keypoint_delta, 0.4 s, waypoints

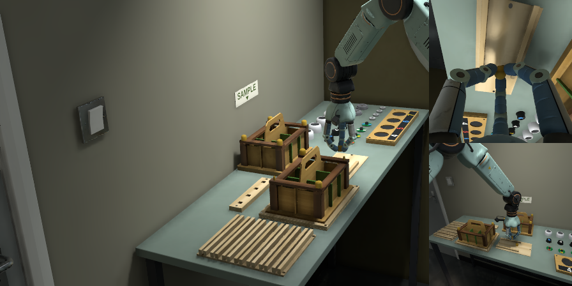R 342 694 1748, -1 100 1, -64 -1 77, 12, tips 0 -14 146, 12 7 146, -12 7 146. Base. Camera 772, -3 35 94, 100 8 0

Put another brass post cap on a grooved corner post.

R486456395497499511505500487t500509496i489493494m511493493
